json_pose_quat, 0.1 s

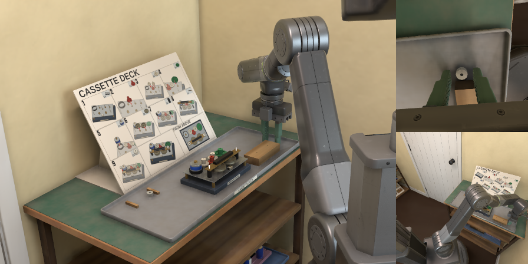R 631 35 826, 0 0 -100, -67 -75 0, 31. Base. Camera -882 353 1531, 91 -6 -40, -8 -100 -4
{"arm": {"position": [0.631, 0.035, 0.826], "rotation": [0.000, 0.934, -0.356, -0.002], "gripper": 0.031}, "base": [0.000, 0.000, 0.000]}

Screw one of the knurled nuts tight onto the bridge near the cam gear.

{"arm": {"position": [0.632, 0.036, 0.818], "rotation": [0.000, 0.934, -0.356, -0.001]}}
